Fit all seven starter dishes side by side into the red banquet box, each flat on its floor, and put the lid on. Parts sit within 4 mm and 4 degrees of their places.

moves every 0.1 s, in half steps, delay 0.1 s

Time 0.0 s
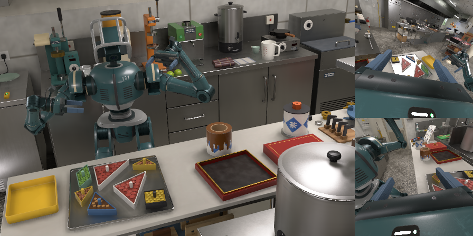C525 R377677671594524525527490404110e300714706 L468641694465515408406495535110e527696742

hold
R500496500 L500494500
R500482500e500482500 L500482500e500482500
R500466500e500466500 L500466500e500468500
R500452500e499454498 L500454500e500454500
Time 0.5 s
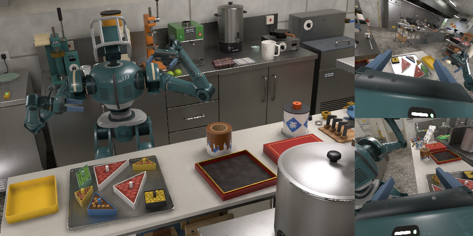C525 R377674671594524525527491404110e300713706 L468638693465515408406495535110e527694742

R500452500e501456497 L500452500e499452498
R500454500e501456497 L500454500e499454498
R500458500e500458500 L500456500e500456500
R500458500e500458500 L500458500e500458500
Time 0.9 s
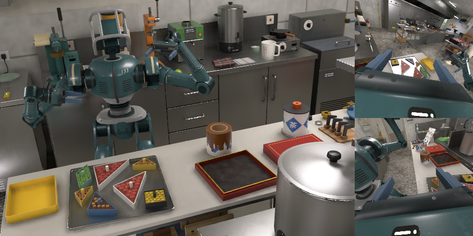C525 R377664671594524525527490404110e300703706 L468628694465515408406495535110e527684742

R500460500e500458500 L500460500e500460500
R500462500e499460503 L500462500e501462502
R500472500e498466505 L500472500e500472504
L500486500
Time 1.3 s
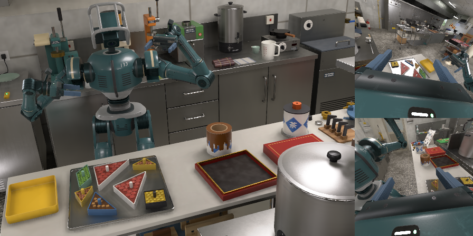C525 R377655671594524525527490404110e300692706 L469618694465515408406495535110e527674742

L500498500
hold
hold
hold
R500498500 B501499499
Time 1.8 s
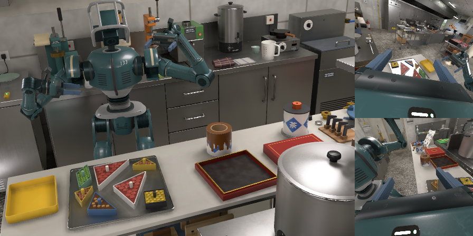C525 R377655671594524524527490404110e300692706 L468618694465515408406495535110e527674742

B508495494
B520488484
B533480473
B542473465
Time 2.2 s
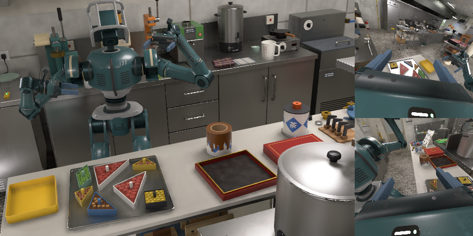C525 R374654668594525522525490404110e297692704 L466618689463515408407495537110e524674736

B546470461
B543471463
B536476469
B525484479
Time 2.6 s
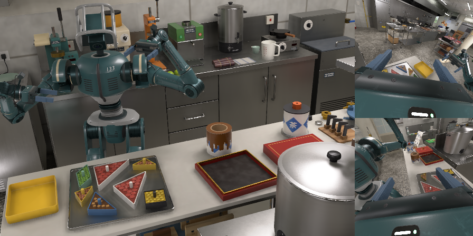C525 R351655651596524512515491402110e279692697 L444618662453515413412495547110e509674703

B511493490
hold
hold
hold
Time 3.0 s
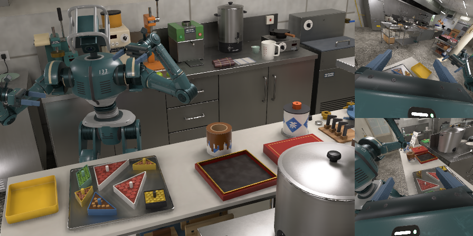C525 R342655646597524508511491401110e272692694 L436618653450515415414495550110e502674691

hold
hold
hold
L500508496502500499460
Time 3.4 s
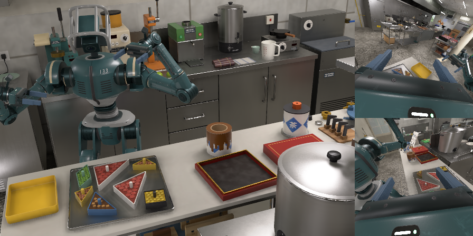C525 R343655647597524508511490401110e272692695 L436618654450515415414495550110e502674692

L500520487504498499460
L500538477507498495460
L500556466510496492460
L502574454514494491460
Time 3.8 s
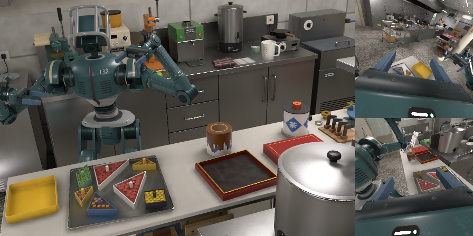C525 R343655646597524508511490401110e272692694 L436623651451518415413496549086e502677693

L501588446517494489463
L499596445519494489500
L497598446519494489500
L497600448519494489500e491538510
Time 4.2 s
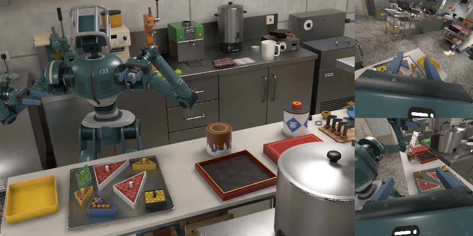C525 R343655646597524508511490401110e272692694 L436640641456532416411497545050e502685696

L499598447517494489500
L499598447518492491500
L499598447520492490500
L499598447520494490500
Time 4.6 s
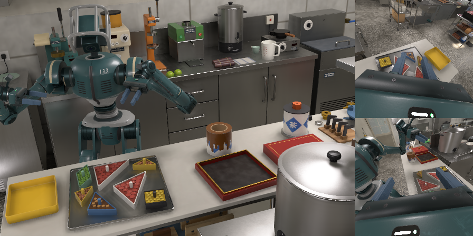C525 R343655646597524508511490401110e272692695 L436662629463546419409498541040e500692698

L497598446520494490500
L497596446520494490500
L499596447520494490500
L500596449518494491500
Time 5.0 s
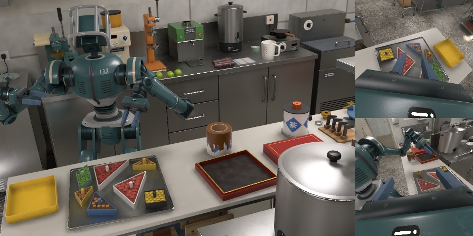C525 R343655646597524508511490401110e272692695 L436683618470560426407498536040e496697696

L498596449518496491500
L499594451519496493500
L498594456517496494500
L499594464513496495500
